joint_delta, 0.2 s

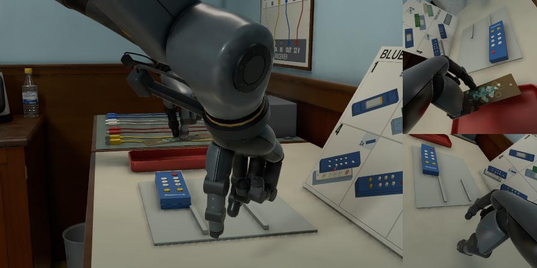R joints 9 96 -43 125 97 -24 -18, 422 -300 75, -10 11 -99, 74 68 0, 27, tips 17 16 124, 26 76 125, 6 43 75, -13 40 66. L joints 50 79 -74 116 97 -33 -34, 496 200 81, 0 1 -100, -34 94 1, 10, tips 16 -29 123, 25 -66 125, 6 -45 63, -13 -42 57. Torso joints 709. Camera 230 -805 275, 29 94 -19, 95 -30 0

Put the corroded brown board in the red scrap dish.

R500500500499501500499501t500500500i500500500m500501500r500500500 L486501527457592454368490t502485495i499517495m500500500r500501501
